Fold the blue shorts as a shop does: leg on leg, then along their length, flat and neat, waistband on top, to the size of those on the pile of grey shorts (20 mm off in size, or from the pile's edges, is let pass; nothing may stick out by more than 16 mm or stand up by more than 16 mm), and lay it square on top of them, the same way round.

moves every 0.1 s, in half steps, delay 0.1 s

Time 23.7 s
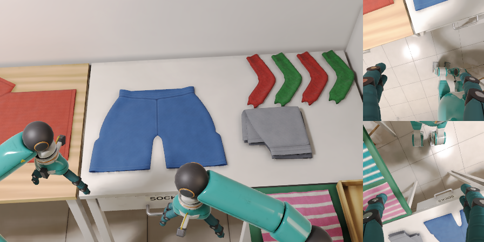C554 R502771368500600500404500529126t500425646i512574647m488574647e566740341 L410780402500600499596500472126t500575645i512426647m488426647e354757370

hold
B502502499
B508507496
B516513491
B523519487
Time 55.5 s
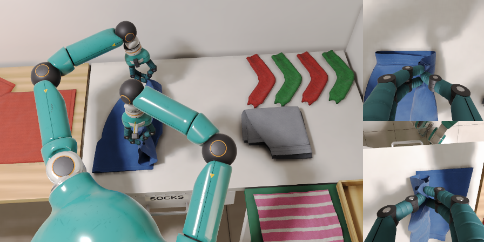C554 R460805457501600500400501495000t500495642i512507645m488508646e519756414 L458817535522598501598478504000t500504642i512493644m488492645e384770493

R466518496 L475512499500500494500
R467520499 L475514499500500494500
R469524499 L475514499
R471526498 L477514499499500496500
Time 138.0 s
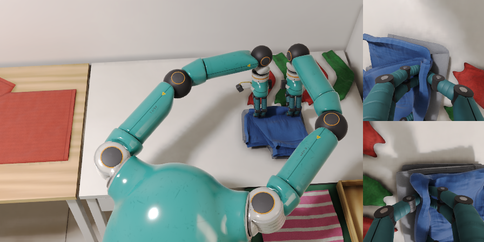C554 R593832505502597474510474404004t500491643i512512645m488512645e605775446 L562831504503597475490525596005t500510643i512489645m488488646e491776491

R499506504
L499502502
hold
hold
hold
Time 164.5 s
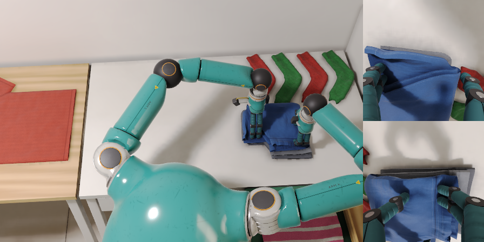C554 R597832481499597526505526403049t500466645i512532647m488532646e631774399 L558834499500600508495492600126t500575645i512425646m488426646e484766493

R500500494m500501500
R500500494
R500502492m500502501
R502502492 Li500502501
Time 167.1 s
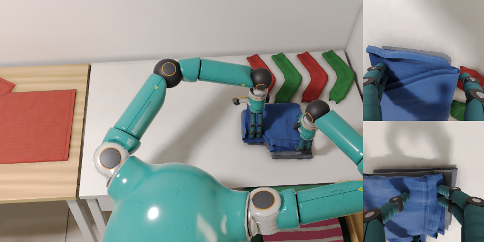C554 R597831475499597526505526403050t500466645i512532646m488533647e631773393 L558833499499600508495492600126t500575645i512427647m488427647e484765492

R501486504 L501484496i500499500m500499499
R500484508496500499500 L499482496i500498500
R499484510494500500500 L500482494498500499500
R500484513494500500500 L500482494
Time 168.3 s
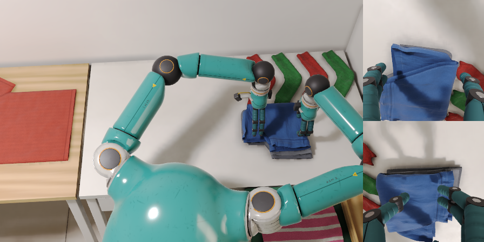C554 R597821484500599511504511401049t500466645i512533646m488533647e627771410 L558822493500600504495496600126t500575645i512426647m488426646e483760491

R500488521492500500500 L502486488496500501500
R501490519492500500500 L502488488
R499492516492500500500 L500490492498500499500
L500496494
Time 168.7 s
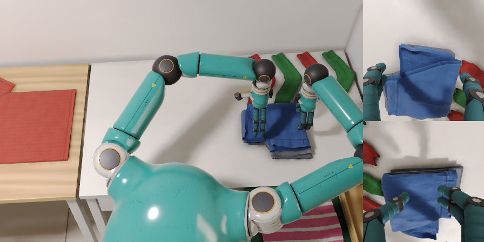C554 R598818488500600505504505400049t500466645i512533646m488533647e625770417 L558819491500600502496498600126t500575645i512426647m488426646e484759490

R499498502
hold
hold
hold
R501500504 L504500499
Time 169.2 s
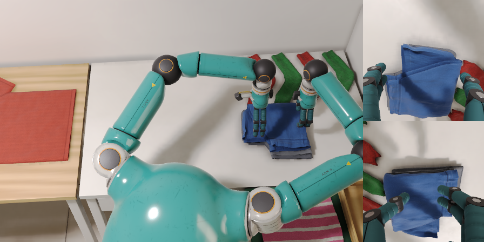C554 R597818488500600504504504400049t500466645i512533646m488533647e624770418 L558818490500600501496499600126t500575645i512426647m488426646e484759490

R502502509 L510500501
R500502513 L513500500
R498502512 L511502499498500499500
R499502510498500501500 L510502501
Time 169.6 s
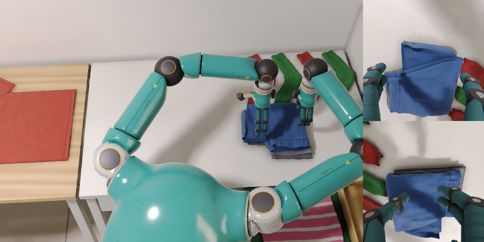C554 R598818490500600504504504400049t500466645i512533646m488533647e624770419 L560818490500600501496499600126t500575645i512426647m488426646e485759489

R502504509 L510502501
R502504509 L513502500
R499504510 L513502500
R499504510 L510502501
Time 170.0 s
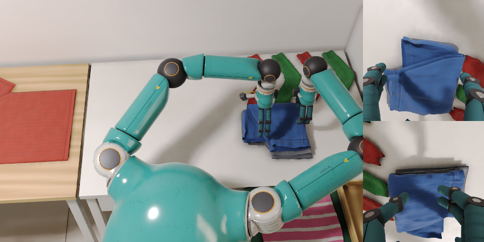C554 R598818492499600503504503400049t500466645i512533646m488533647e623771421 L563819490500600500496500600126t500575645i512426647m488426646e488760488

R501504511 L510502501
R501504511 L510502501
R501504511498500499500 L510504501499500498500
R500504508 L511504499
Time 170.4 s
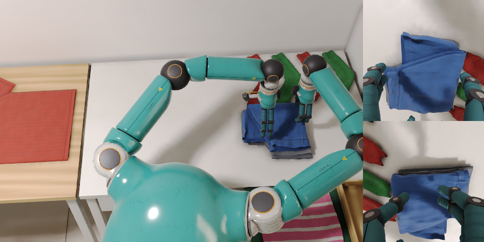C554 R598819495499600502504502400049t500466645i512533646m488533647e622771423 L565819490500600500496500600126t500575645i512426647m488426646e490761487

R500506508 L511504499
R502506509499500502500 L511504499
R501506511 L510506501
R499506510 L510506501
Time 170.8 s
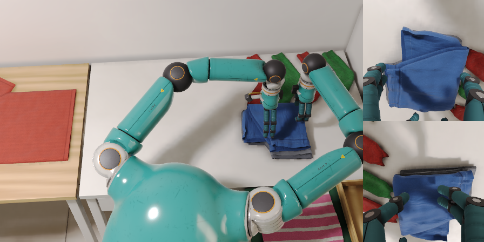C554 R598821497499600501504501400049t500466645i512533646m488533647e621772426 L567820490501600500496500600126t500575645i512426647m488426646e492763485

R500506508 L510506501498500499500
R500506508 L510506501
R500508508498500499500 L510506501
R500508508 L508506500
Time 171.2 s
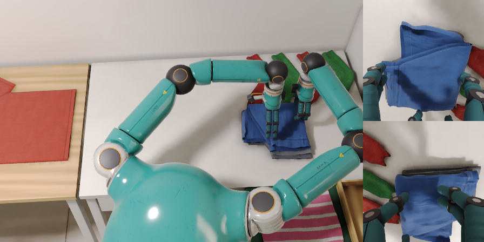C554 R598822499499600501504501400049t500466645i512533646m488533647e620773427 L569822490501600499496501600126t500575645i512426647m488426646e494764485

R500508506499500502500 L508506500
R500508506 L508508500
R500508506 L508508500498500499500
R500510508 L508508500
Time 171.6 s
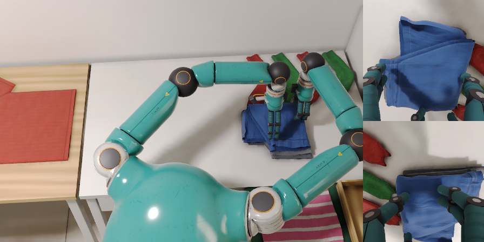C554 R598824500498600500504500400049t500466645i512533646m488533647e620774429 L571823490501600499495501600126t500575645i512426647m488426646e496766483

R500510506 L508508500
R501510504 L506508500
R501510504 L506508500
R501510504 L506510502
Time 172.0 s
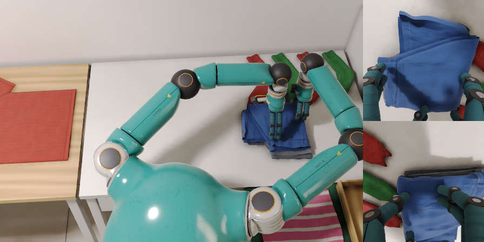C554 R598826501498600500504500400049t500466645i512533646m488533647e619775430 L573825490502600498495502600126t500575645i512426647m488426646e498768482

R501510504 L506512502
R501510504 L504510499
R499512502 L504510499
R500512500 L502512501
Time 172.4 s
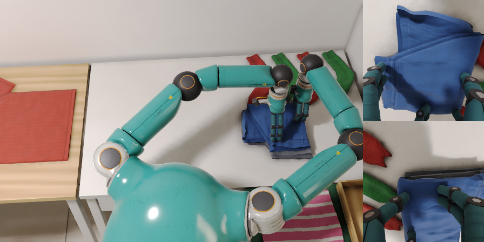C554 R598829502498600500504500400049t500466645i512533646m488533647e619776431 L574827490502600498495502600126t500575645i512426647m488426646e499769482

R500510500 L502512501
R500510500e499498502 L502510501
R500512500e499498502 L500510500
R500512500 L500512500
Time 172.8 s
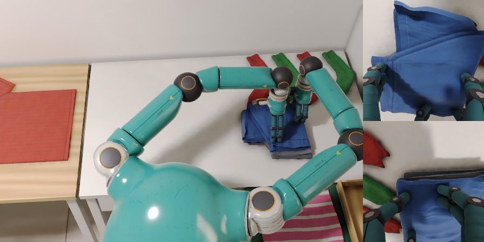C554 R598831502498600500504500400049t500466645i512533646m488533647e619776431 L574830490502600498495502600126t500575645i512426647m488426646e500770482

R500512500 L500514500
R500510500 L500512500
R500510500 L500510500
R500512500 L500512500
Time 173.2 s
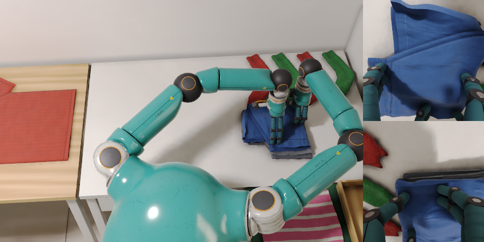C554 R598833502498600500504501400049t500466645i512533646m488532647e619777431 L574832490502600498495502600126t500575645i512426647m488426646e500771482

R502512501 L500512500
R502508501i500500501
hold
Rm500501500
Li500500499
hold
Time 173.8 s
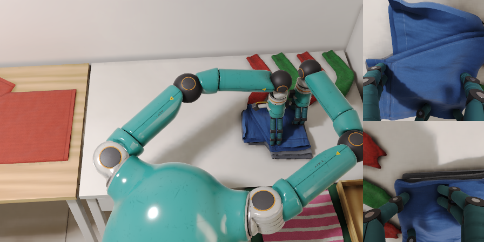C554 R598834502498600500504501400049t500466645i512532647m488532647e619778431 L574833490502600498496502600126t500575645i512426647m488426646e500772482

Rt500501501 L500504500t500500501
R500506500 L500506500
hold
R502506501
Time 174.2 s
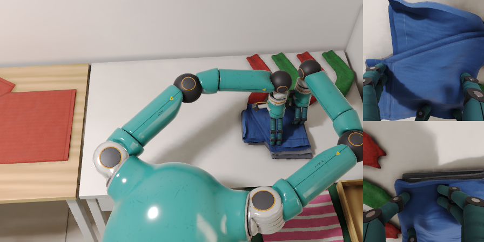C554 R598834502498600500504501400049t500467646i512532647m488532646e619778431 L574834490502600498496502600126t500575646i512426646m488426646e500772482

R502506501 Li500500501
L500506500m500499501
hold
Rt500500499 Lt500499499
Ri500500499
R502506501
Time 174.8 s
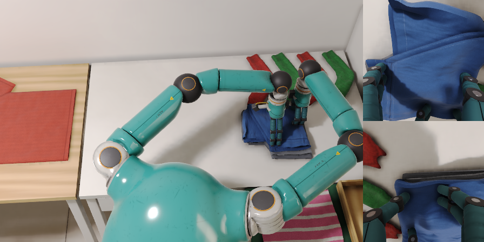C554 R598834502498600501504501400049t500467646i512533647m488533646e619778431 L574834490502600499496502600126t500575646i512426647m488425647e500772482

Rm500501500 Lm500501500
Ri500501500 Lm500501499
hold
hold
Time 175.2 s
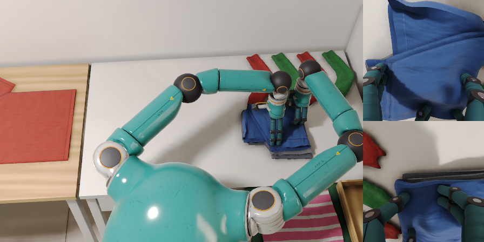C554 R598834502498600500504501400049t500466645i512533646m488533646e619778431 L574834490502600498496502600126t500575645i512426647m488426646e500772482

R500498500 L500496500t500499501
R500490500498500499500i500500501 L500488500i500500499m500501500
R502484501 L499482502
R502478501t500499501 L499478502
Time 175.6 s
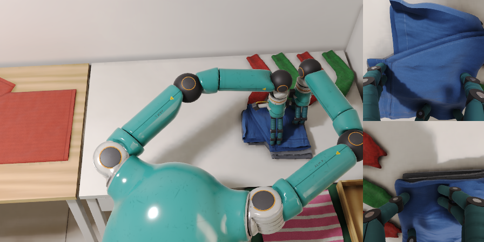C554 R598832502498600500504500400049t500466645i512533647m488533646e619777431 L574832490502600498496502600126t500575645i512426646m488426646e500771482

R501476498 L500476500
R499474498t500497500i500503500m500503500 L500476500
R499476496 L498476499t500501500
R500476494501500498500t500496500i500505500m500504500 L494476498i500500501
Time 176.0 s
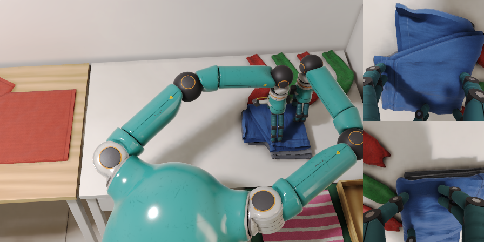C554 R598827502498600500504500400054t500464646i512535647m488535646e619775431 L574826490502600498496502600126t500575646i512426646m488427646e499768481

R499476489t500495500i500505500m500505500 L488478497502500501500
R498478485 L485478495
R499478483t500494500i500505500m500506500 L483480495
R500480479i500504500 L479480494
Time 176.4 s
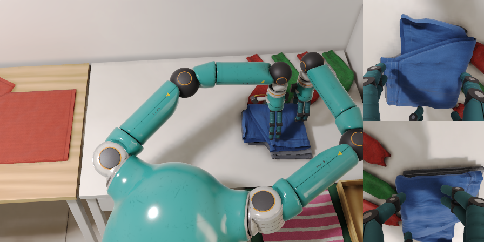C554 R598822499499600500504500400063t500459646i512539647m488540646e620773428 L571822490501600499495501600126t500575646i512426647m488427646e496765483

R499482477499500498500t500494500i500507500m500506500 L477482493499500502500
R497484476i500505500 L475484494
R497484476t500494500i500507500m500507500 L475488494
R499488477m500505500 L475490494502500501500
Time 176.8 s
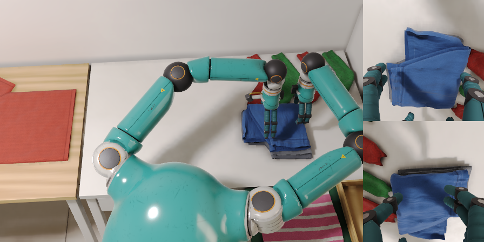C554 R597818494500600500504500400076t500453646i512546647m488546647e622772425 L566818488501600499495501600126t500576646i512426647m488427646e491761486

R498490479t500493500i500507500m500507500 L479492494
R499492481500500500500 L483494495
L490496497
hold
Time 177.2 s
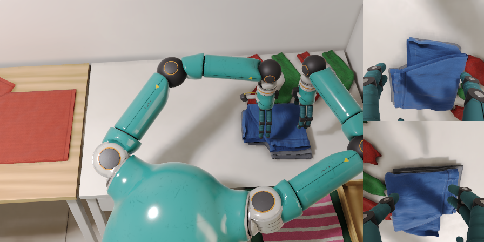C554 R597817490500600500504500400088t500447646i512552647m488552647e623771422 L562817487501600500496500600126t500576646i512426647m488427646e487759488

hold
hold
R497494495500502500500t500497500i500503500m500504500e500506500 L492494498499502502500
R497488491500504500500m500503500 L485488495499506502500
R498484487500506500500t500494500i500506500m500506500 L481484494500508500500
